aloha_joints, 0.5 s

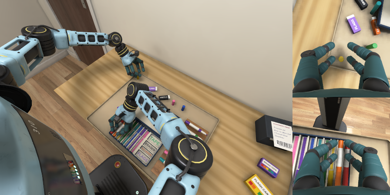R joints 69 -4 -99 72 110 -85 -35, 267 99 826, -62 2 -78, -24 95 21, 13, tips 19 -15 131, 19 14 131, -19 16 131, -19 -17 131. L joints 71 60 -90 75 -61 53 -159, 558 290 844, 22 -53 -82, -93 -37 0, 26, tips 19 21 131, 19 -22 131, -19 -22 131, -19 21 131. Torso joints 691. Base. Camera 225 -176 1431, 35 43 -83, 75 -67 -3
[1.237, 1.040, -1.575, 1.305, -1.060, 0.926, -2.774, 0.23, 0.019, 0.021, 0.131, 0.019, -0.022, 0.131, -0.019, -0.022, 0.131, -0.019, 0.021, 0.131, 1.209, -0.062, -1.736, 1.262, 1.923, -1.475, -0.612, 0.12, 0.019, -0.015, 0.131, 0.019, 0.014, 0.131, -0.019, 0.016, 0.131, -0.019, -0.017, 0.131, 0.691, 0.000, 0.000, 0.000]

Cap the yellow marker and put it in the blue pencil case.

[1.209, 1.022, -1.573, 1.279, -1.054, 0.907, -2.797, 0.07, 0.019, 0.011, 0.131, 0.019, -0.012, 0.131, -0.019, -0.014, 0.131, -0.019, 0.012, 0.131, 1.255, 0.025, -1.702, 1.369, 1.966, -1.470, -0.523, 0.27, 0.019, -0.023, 0.131, 0.019, 0.023, 0.131, -0.019, 0.023, 0.131, -0.019, -0.023, 0.131, 0.691, 0.000, 0.000, 0.000]
